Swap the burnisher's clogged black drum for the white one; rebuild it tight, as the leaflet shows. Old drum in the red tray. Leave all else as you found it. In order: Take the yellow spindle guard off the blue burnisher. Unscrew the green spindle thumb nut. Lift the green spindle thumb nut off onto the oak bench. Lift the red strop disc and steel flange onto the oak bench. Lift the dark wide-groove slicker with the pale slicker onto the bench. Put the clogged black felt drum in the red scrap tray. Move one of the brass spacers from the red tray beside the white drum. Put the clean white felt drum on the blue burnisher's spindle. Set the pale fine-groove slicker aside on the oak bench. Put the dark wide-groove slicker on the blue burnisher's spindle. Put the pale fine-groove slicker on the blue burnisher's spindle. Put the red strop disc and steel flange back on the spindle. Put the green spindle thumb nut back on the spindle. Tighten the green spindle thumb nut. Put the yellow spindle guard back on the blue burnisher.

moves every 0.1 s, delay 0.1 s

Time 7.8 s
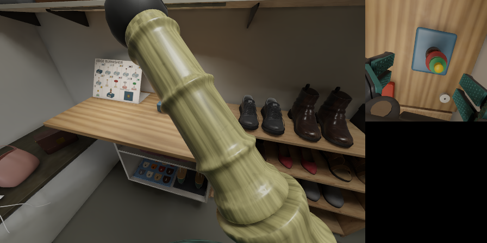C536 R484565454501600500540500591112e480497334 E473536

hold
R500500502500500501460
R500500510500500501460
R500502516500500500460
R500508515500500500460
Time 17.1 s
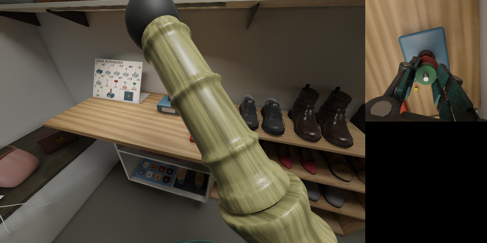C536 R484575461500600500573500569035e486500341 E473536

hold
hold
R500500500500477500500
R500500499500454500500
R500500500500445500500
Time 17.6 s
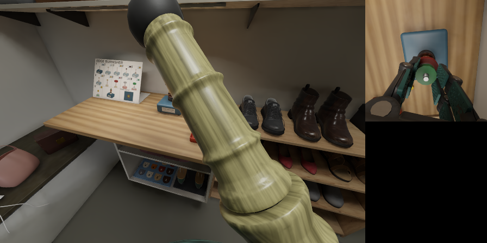C536 R484575461500600500555500583035e487499341 E473536

R500500499500445500500
R500500500499445501500
R500500500499445501500
R501500500499445500500
R500500500499445500500
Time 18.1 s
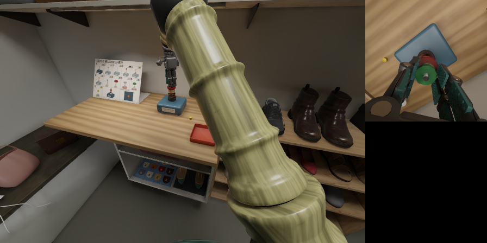C536 R484575461500600501457499590035e499492343 E473536

R500500500499445500500
R500500500499445500500e524496507
R500500500499446500500
R500500500499445500500
R500500500499444500500
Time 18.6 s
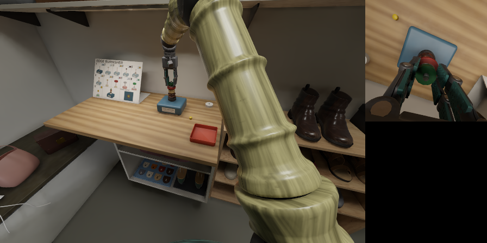C536 R484575461500600501400500510035e512489346 E473536

R500499500499444500500
R500499500500445500500
R500499500500446500500
R500499500500445500500
R500499500500445500500
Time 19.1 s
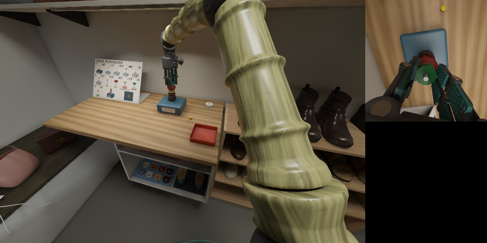C536 R484575461500600500441500419035e527490351 E473536

R499499500500445500500
R499499500500445500500
R499499500500445500500
R499499500499445501500
R499499500499446501500
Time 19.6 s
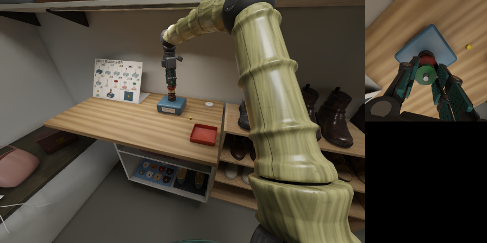C536 R484574461500600500539500408035e539493356 E473536

R499499500499445500500
R498499499499444500500
R499499499499449500500
R499499499499468500500
R498499499499489500500
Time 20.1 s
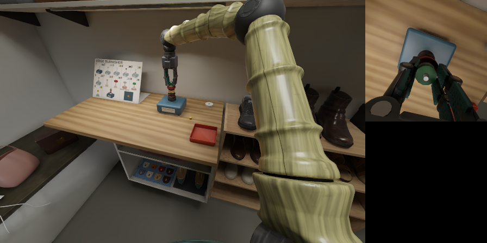C536 R484574461500600501598500480035e550499361 E473536

R499499499
hold
R499499499500504500510
R498499499500523500500
R499499499500544500500
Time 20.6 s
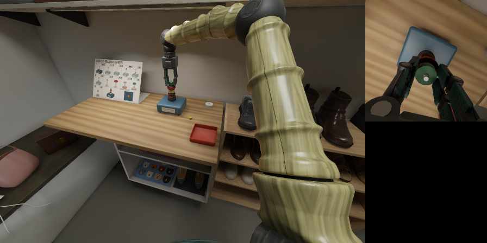C536 R484575461499600500597501478044e551499361 E473536

R500499499500554500500
R501500500500558500500
R500500500500558500500
R499499499500558500500
R500498499500558500500
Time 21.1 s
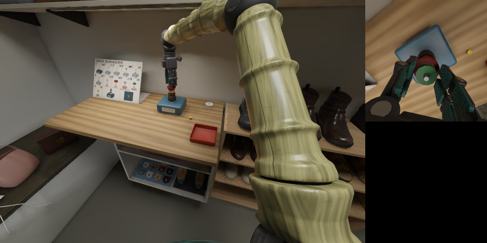C536 R484575461499600500531500405045e541494357 E473536

R500499500500558500500
R500500500500558500500
R500500500500558499500
R500499499500559499500
R499499499500558500500
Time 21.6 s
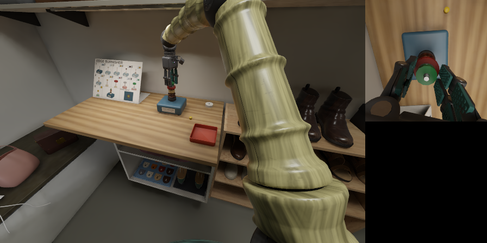C536 R484574461500600500430500429045e527490351 E473536

R500500500500557500500
R501500500500559500500
R500500500500559500500
R499499499500558499500
R499500500500557499500
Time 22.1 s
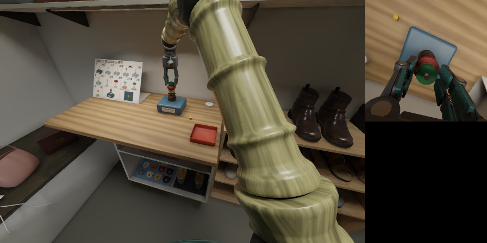C536 R484574461499600500404499529045e512489347 E473536

R499500500500558500500
R500499500500558500500
R501499499500558499500
R500500499500558499500
R499500500501557500500
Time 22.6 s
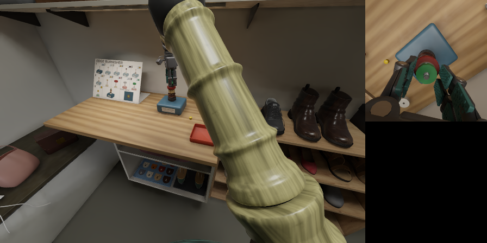C536 R484574461500600500482500598045e498493343 E473536

R500500500501558500500
R500500500500555500500
R500500500500536500500
R500500499500513500480
hold
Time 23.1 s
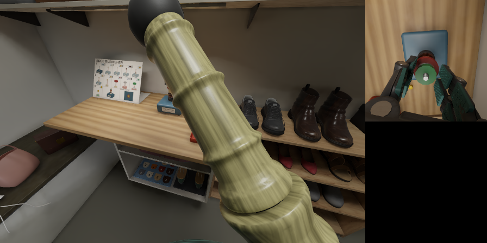C536 R484574461499600500563500578045e487498341 E473536

hold
hold
R499500500500497499500
R500500500500478499500
R500500500500456500500
